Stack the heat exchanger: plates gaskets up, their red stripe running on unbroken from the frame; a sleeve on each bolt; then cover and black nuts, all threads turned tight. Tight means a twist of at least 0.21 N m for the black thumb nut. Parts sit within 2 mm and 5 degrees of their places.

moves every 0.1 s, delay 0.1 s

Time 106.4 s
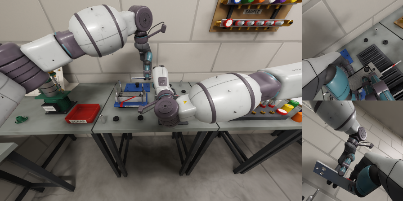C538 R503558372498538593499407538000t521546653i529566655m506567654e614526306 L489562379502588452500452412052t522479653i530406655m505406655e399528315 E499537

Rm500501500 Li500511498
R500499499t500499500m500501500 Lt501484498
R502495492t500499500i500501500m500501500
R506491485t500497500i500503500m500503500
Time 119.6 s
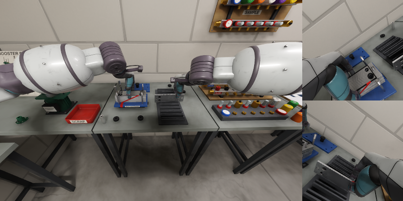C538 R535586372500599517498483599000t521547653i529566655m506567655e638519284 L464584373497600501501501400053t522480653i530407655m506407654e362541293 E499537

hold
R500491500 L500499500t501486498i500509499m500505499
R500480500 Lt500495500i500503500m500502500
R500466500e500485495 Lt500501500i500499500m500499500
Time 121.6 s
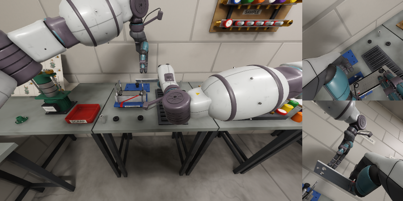C538 R507559368499548588499412548000t521547653i529566655m506567655e617526304 L486552379500586449502449414084t521494653i530390655m506390655e401523315 E499537

R490500498509500500500e487506510 L507516490
R495499499505500500500e493503505 L503507494
Re496501502
hold
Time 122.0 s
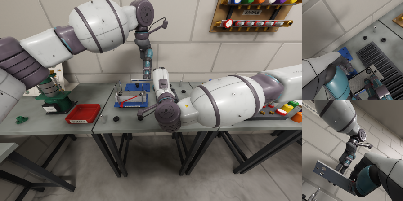C538 R503559368499538593499407538000t521547653i529566655m506567655e614527307 L490558376500585447502447415084t521494653i530390655m506390655e401526315 E499537

hold
hold
hold
L500505497501500499500t500496500i500503500m500503500
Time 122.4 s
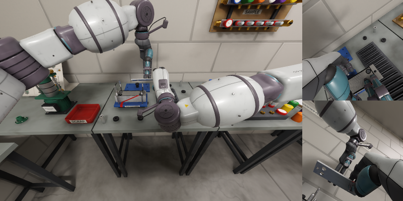C538 R503559367499538593499407538000t521547653i529566655m506567655e614527306 L490558376500585447502447415084t521494653i530390655m506390655e401525315 E499537

L500510495501501499500t500492500i500506500m500507500
L500511495501501499500t500490500i500509500m500510500
L500507497501501499500t500489500i500510500m500511500
L500503499501500499500t500489500i500511500m500511500
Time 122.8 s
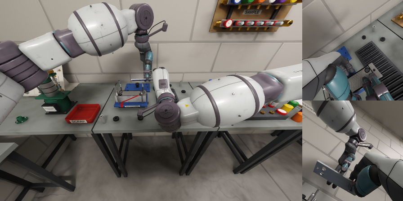C538 R503559367499538592499408538000t521547653i529566655m506567655e614527306 L490561374501586448500448414070t521487653i530396655m506396655e398528315 E499537

L500501500t500499500i500502500m500501500
Lt501491499i500506499m500503499
Lt501480497i499512498m500506498
Lt502473495i499517497m500509498
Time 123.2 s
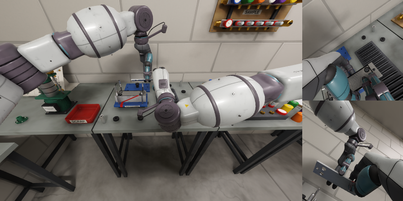C538 R503559367499538592499408538000t521547653i529566655m506567655e614527306 L490562374501586449500449414054t522479653i530405654m506404654e397528314 E499537

Lt502475495
Lt502473494i500520496m500511498
Li500519497
Lt502474495
Lt502475495i500517497
Rt501510497i500493497m500496498 Lt501477495i500515497m501509498
R500500499t500504499i500498499m500499499 Lt501479496i500514497m501508498
Rt500499500i500501500m500501500 Lt501480497i500513498m500507499
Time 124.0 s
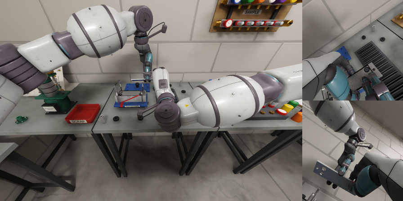C538 R503559367499538592499408538000t521546653i529566655m506567655e614527306 L490562374501586449500449414052t521478653i530406655m506406654e397528314 E499537

Lt501481497i500512498
R500499498t500499500i500501500m500501500
R501495492m500501500
R505491486t500497500i500503500m500503500
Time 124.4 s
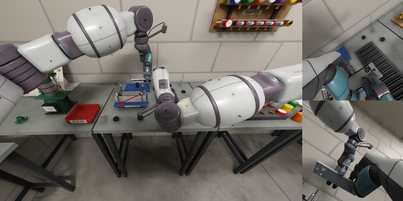C538 R504558367499538592499408538004t521544653i529568655m505569655e614527306 L490562374501586449500449414053t521479653i530406654m506405655e397528314 E499537

R518490485t500493500i500508500m500508500e518492486 Lt501482497i499511498
R531492489499500500500t500490500i500511500m500510500e533492475 L500499499
R538498504494497498500t500492500i500510500m500509500e545492462 L498499499501500500500
R538506520489495496500t500496500e548491455 L496500499503500500500
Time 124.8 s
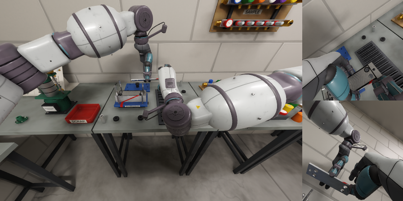C538 R513555362498540592498408540021t521537653i530577655m505578655e627524296 L490562374501586449500449414053t521479653i530406654m505406655e397528314 E499537

R531510530486493495500e539490459 L493501499505500500500e489497495
R523512535484492495500e527487467 L489500499506500501500
R520512536483492495500 L485499499508500501500
R520513536482492495500e515495479 L484502497509500500500
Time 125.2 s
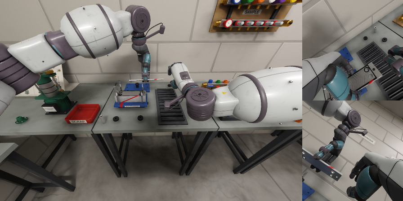C538 R525560374493558581487419557027t521534653i530581655m505581655e640519282 L486562374501590456500456410053t521479653i529406654m505406655e390528311 E499537

R520512537482492495500e513500484 L483501498510499500500
R520512537483492495500e507494490 L482501498510499500500
R520513537483492496500e500491497 L482501497510500501500
R519513537483492495500e496493503 L482502497511500501500
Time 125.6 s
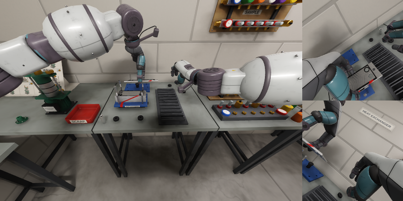C538 R532566387491575565475435572027t521534653i530581655m505581655e643518278 L479563374501595468501468405053t521479653i529406654m505406655e382529307 E499537

R518512537484492495500e493492507 L483501498511499500500
R518512535485492496500e487488512 L483501498510499500500
R515511531486493496500e482479514 L484502498508500501500
R514508528488495496500e480479515 L486503497507500501500
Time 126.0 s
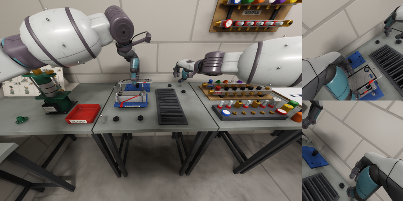C538 R542574404491591541461459582027t521534653i530581655m505581655e637512282 L471564373500599486502486401053t521479653i529406654m505406655e371530300 E499537

R513508526489496496500e480485516 L487504498507500500500
R514509527489495496500e482500519 L489509498507500500500
R514510528488495496500e483513522 L491514498506500500500
R514513528487494496500e481518524 L492518499505499500500
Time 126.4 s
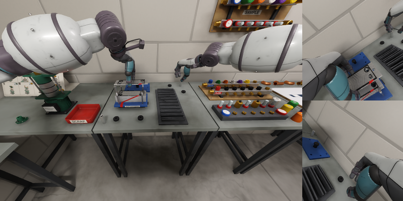C538 R548577415494597524452476585027t521534653i530581655m505581655e629511291 L466567373499600497502497400053t521479653i529406654m505406655e365533295 E499537

R515514531487493496500e474519529 L494517500503499500500
R514512530487494496500 L497517500
R511509523490495496500 L499514500
R507505516494497497500 L500509500
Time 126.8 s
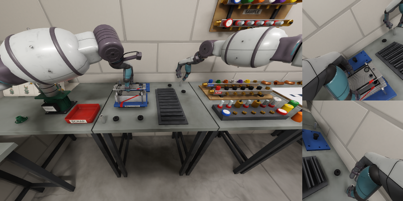C538 R554582425498600506445494583027t521534653i530581655m505581655e620517300 L464573372499600500503500400053t521479653i529406654m505406655e362536293 E499537

R504502507497499499500
L500500499
hold
hold
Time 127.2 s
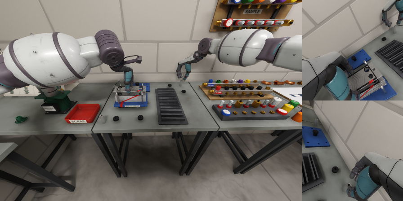C538 R556583429499600500442500582027t521534653i530581655m505581655e614520305 L463576372499600500503500400053t521479653i529406654m505406655e362537293 E499537

Ri500501500
Rt500493502i499510502m501495496 Lt500483497
Rt500477503i497526503m501479478
Rt501467501i494535500m502475459
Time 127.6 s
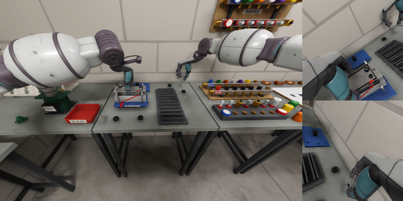C538 R556583429500600500442500582037t521525655i528594657m506572647e614520305 L463576372499600500503500400053t521479653i529406654m505406655e362537293 E499537

Rt501465498i493532497m502484453
Rt500473496i495523495m501495469
Rm501498485
Rm501498492
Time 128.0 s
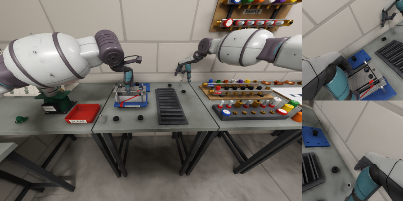C538 R556583429500600500442500582082t521488652i522628653m508555600e614520305 L463576372499600500503500400053t521479653i529406654m505406655e362537293 E499537

Rm500500493
hold
Rt500506501i500498500 L500500500t501481497
Rt500509501i500495501 L501504501500500501500
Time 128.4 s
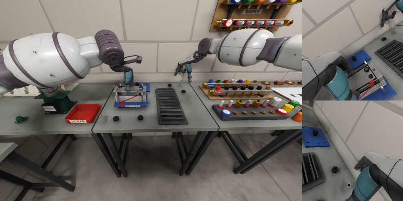C538 R556583429500600500442500582084t521487652i521628653m508555593e614520305 L463576372499600500503500400053t521479653i529406654m505406655e362537293 E499537

Rt500511501i500493501 L501508501
Rt500511500i500494499 L501509501
Rt500511500i500494499 L500509500e499501499
Rt500511500 L500509500
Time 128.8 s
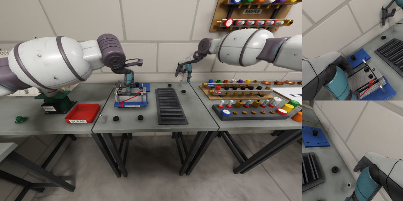C538 R556584429500600500442500582061t521503653i522614655m508555593e614520305 L464580373498600500503500400053t521479653i529406654m505406655e363538293 E499537

Rt500510500i500494499 L499508500
Rt500511500i500492499 L499506500
Rt500511500i500490500 L500502500
Rt500510500i500490500
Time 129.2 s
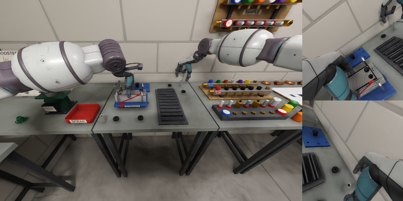C538 R556584429500600500442500582046t521514653i522606654m508555593e614520305 L464582373498600500503500400053t521479653i529406654m505406655e362540293 E499537

Rt500509500i500490500
Rt500508500i500490500
Rt500501500i500495500 Lt501482497
R500503500t500502500i500496500 Lt500492499i500505499m500503499
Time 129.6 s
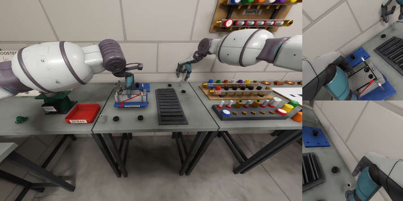C538 R556584429500600500442500582028t521525653i522593655m508554593e614520305 L464582373498600500503500400053t521479653i529406654m505406655e362540293 E499537

R500508500t500502500i500495500 L500499500t500501500i500499500m500500501
R500512500t500503500 Lm500499500
R500513500500499499500t500504500i500495500
R500513500t500504500i500495500 L500494500t500500499i500499500m500499499
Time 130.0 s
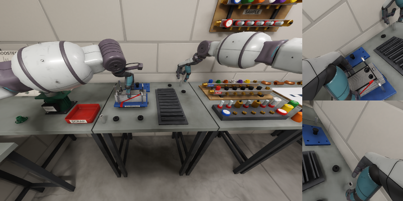C538 R556587429500600500442500582025t521527653i522589655m508554593e614521305 L464582373498600500503500400056t521481653i530405654m505404655e362540293 E499537

R499511500t500504500i500495500 L500484500t500501500i500498500m500498500
R500508500t500504500i501495500 L496472496500501500500t500505500i500494500m500495500
Rt500504500i501495500 L489462489500502500500t500508500i500492500m500492500e491480490
Rt500504500i501495500 L477467480500503500500t501509500i500490500m500490500
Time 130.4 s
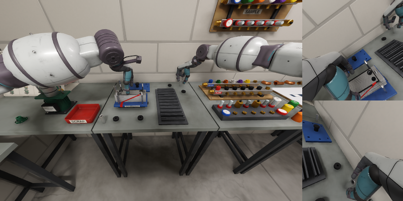C538 R556592429500600500442500581016t521532653i523583655m508554593e614524305 L461571371498600500501500400066t521485653i530399654m505399655e361535291 E499537

Rt500504500i500495500 L465480470500504500500t501509500i500491500m500491500
Rt500504500i500495500 L457492464499505500500
Rt500505500i500495500 L456496463499505500500
Rt500505500i501495500 L457497464500505500500e463502448
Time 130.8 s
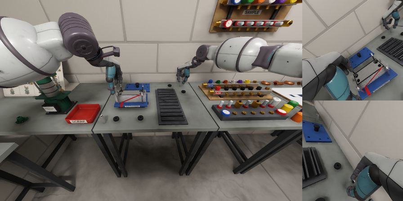C538 R556592429500600500441500581008t522537653i524576655m508554593e615524306 L445565357498600501494501400083t521494653i530390654m505390655e346535274 E499537

R500500500t500505500i501495500e499497500 L457497463499505500500e465500444
Rt500502500i500499500 L457496463499505499500
Rt500503499i500497499 L457496463499505499500
Rt500507498i501493498m501500497 L456498463499505500500
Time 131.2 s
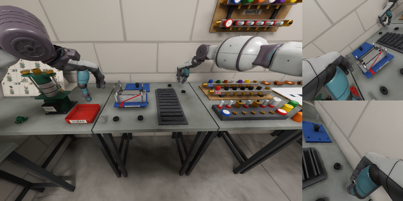C538 R555592429500600500442500581005t522539654i524575655m508555593e614523306 L429564343499600501488501401083t521494653i530390654m505390655e334535255 E499537

Rt501509497i502490497m501499496 L457497463499505500500
Rm500500496 L457497463499505500500
Rt501509498i502490497m500500496 L457496463499505499500
Ri501490497m500500496 L458497464499504499500
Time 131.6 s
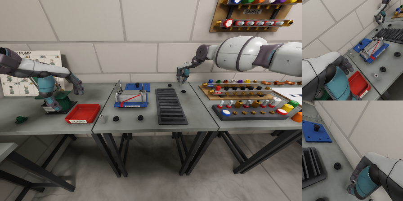C538 R555592429500600500442500581003t522541653i525573655m509554588e614523306 L408562324499600501479501402084t521494653i530390654m505390655e324538219 E499537

Rm500500496 L459497466499504500500
L466497471499504500500
Rt501510497m500500496 L475498479499503500500
R499495499 L486499489
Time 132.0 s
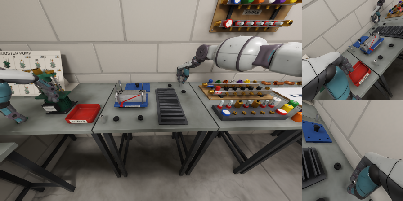C538 R555592429500600500442500581003t522540653i524573655m509555584e614523306 L395561313500600501474501403084t521494653i530390654m505390655e323538200 E499537

R496486498500499500500m500500496 L494500496
R486479492500495500500
R472477483500489500500m500501498e500491498
R461478477500485500500e497490499 Le499502502
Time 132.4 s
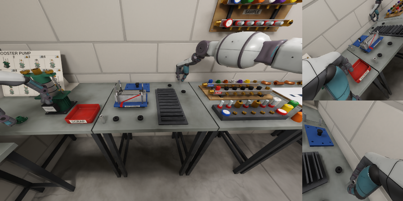C538 R551585426500600500437500578003t521541653i524573655m509555580e614521305 L392561310500600500473500404084t521494653i530390654m505390655e323538194 E499537

R456480474500484500500e496493501
R454482473499483500500e494495502
R454482473499483500500e492494503
R453482472499483501500e489495506
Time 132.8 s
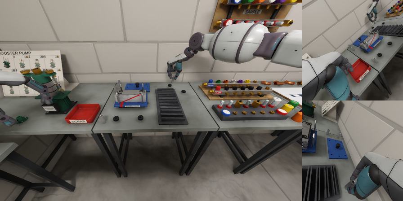C538 R532577415501600501420500560003t521541653i524573655m509555579e613518305 L392561310500600500473500404084t521494653i530390654m505390655e323539194 E499537

R453483472499483501500e487496507
R454484472499483500500e485496508
R454483473499483500500e482494509
R453483472499483500500e481495509
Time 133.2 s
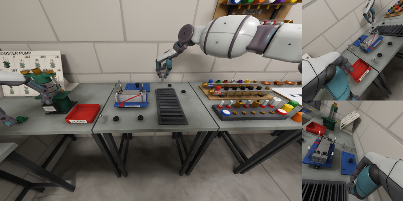C538 R512569403501600501408501538003t521541653i524573655m509555579e608515308 L392561310500600500473500404084t521494653i530390654m505390655e323539195 E499537

R454482472500483501500e480496510
R455484473499483501500e478497510
R457484474499484500500e475496511
R464486479499487500500e477497510
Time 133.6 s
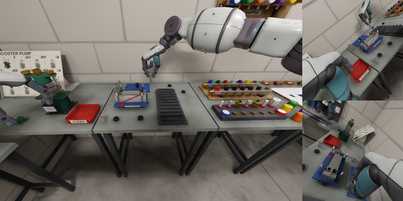C538 R492562391501600501401501514003t521541653i524573655m509555579e599513312 L392561310500600500473500404084t521494653i530390654m505390655e323539195 E499537

R474490484499490500500e483499507
R485494491500494500500e490500504
Re496501502
hold
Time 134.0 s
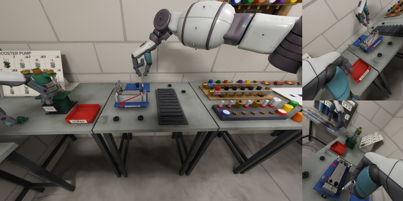C538 R483558385501600501400501501003t521541653i524573655m509555579e592512315 L392561310500600500473500404084t521494653i530390654m505390655e323539195 E499537

hold
R500500500500500501500
R499502500500500504500 L500500500
R500504500500500506500
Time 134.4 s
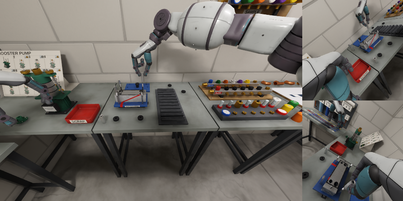C538 R483558385500600501400500501003t521541653i524573655m509555579e592512315 L392561310500600500473500404084t521494653i530390654m505390655e323539195 E499537

R501510500500500504500t502509498
R500513500e504504499
R499514500
R500513500
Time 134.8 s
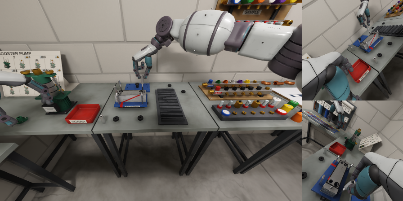C538 R482563385495600501400495501003t522541653i524573655m509555579e594517315 L392561311500600500473500404084t521494653i530390654m505390655e323539195 E499537

R500519500
R500524500
R500529500e503513501
R500530500e502511501
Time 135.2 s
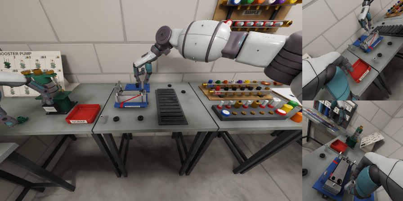C538 R482572385495600501400495501003t522540653i524573655m509555579e595521315 L392561311500600500473500404084t521494653i530390654m505390655e323539195 E499537

R500527500e502512501
R500522500e501510501
R500514499
hold
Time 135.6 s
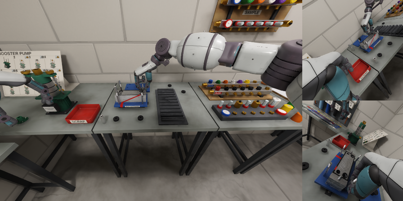C538 R482583385495600500400495501003t522540653i524573655m509555579e596526316 L392561311500600500473500404084t521494653i530390654m505390655e323539195 E499537

hold
R500500500
hold
Rt501505499i501495499
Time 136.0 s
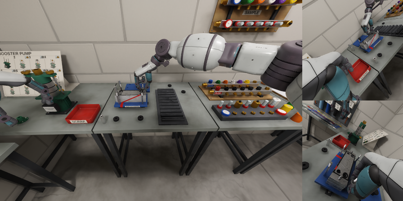C538 R482583385495600501400495501003t522540653i524573655m509555579e596526316 L392561311500600500473500404084t521494653i530390654m505390655e323539195 E499537

R500499500t499500500i500499500
Rt500499500i500501500
R500499500
R500494500t501499500i500501500
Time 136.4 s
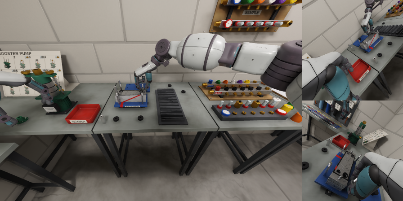C538 R482583385495600501400495501006t521539654i524575655m509555579e596526316 L392561311500600500473500404084t521494653i530390654m505390655e323539195 E499537

R500485500i500501500
R496475504500502500500t500495500i499505500m500500501
R488467511500505500500t500493500i499509500m500501504e487481502
R476473520500510500500t499490500i498511500m500499505e475479506
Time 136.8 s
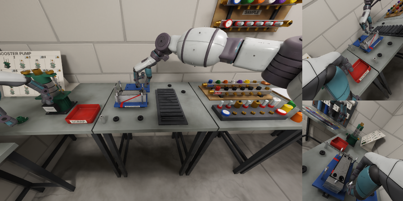C538 R480573387495600501400495504013t522534654i523580655m509556580e593521316 L392561310500600500473500404084t521494653i530390654m505390655e323539195 E499537

R465491530499514499500t500492500i499510500m500499509e462485511
R458504536499517499500m500500506e452491514
R456509538500518499500m500502505e448494513
R457508538501518499500m500500503e446495511
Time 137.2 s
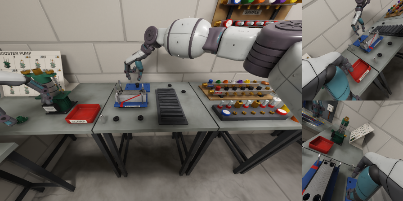C538 R466571400496600499403496525025t521527654i522589655m509555588e580517320 L392561310500600500473500404084t521494653i530390654m505390655e323539195 E499537

R457508537501518499500m500500502e442497509
R457508537501518499500m500500502e438499507
R456509538501518499500m500500502
R458509537501518499500
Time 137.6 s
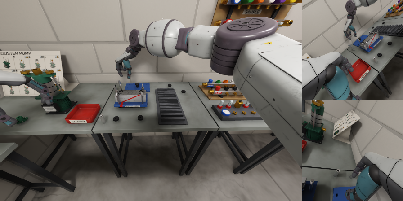C538 R448574416498600499413499549026t522526654i522590655m509555591e554516324 L392561310499600500473500404084t521494653i530390654m505390655e323539195 E499537

R461512534501516498500m500499501e428522496
R469515527501513499500e437530495
R481520516502508499500e462528497
R493519509502504499500e484517497
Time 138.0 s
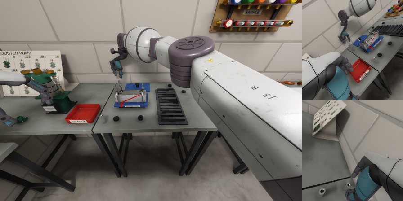C538 R433579428499600498425500566025t522526654i522590655m509555593e523526323 L392561310500600500473500404084t521494653i530390654m505390655e324539195 E499537

R499511504e496509499
R500503501501501500500
hold
hold
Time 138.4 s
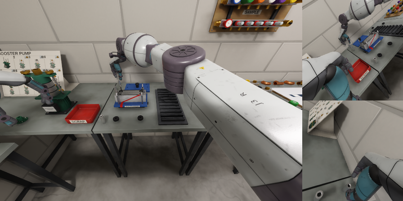C538 R432583430499600500427500568025t522526654i522590655m509554593e518531323 L392561311500600500473500404084t521494653i530390654m505390655e323539195 E499537

hold
R500505501t500502500i500497500
R501510501t500506500i501493500
R501514500e502512503
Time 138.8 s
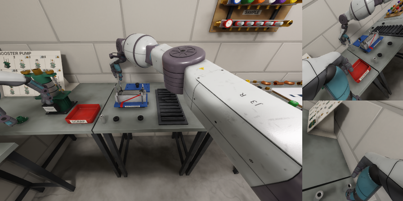C538 R432585430499600500427500568023t522528654i522588655m509554593e519531323 L392561311500600500473500404084t521494653i530390654m505390655e323539195 E499537

R501515501t500505500i501493500
R501515501t499505500i500493500
R500511501t499505500i500493500
R500506500t500505500i501493500
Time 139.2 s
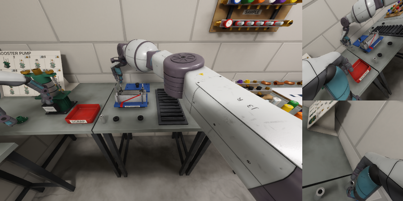C538 R432591430499600500427500568010t521535654i523578655m509554593e519536323 L392561310500600500473500404084t521494653i530390654m505390655e323539195 E499537

Rt500506500i501493500
Rt500506500i501493500
Rt500502499i500497499
R500501500t501505498i501494497m500500499
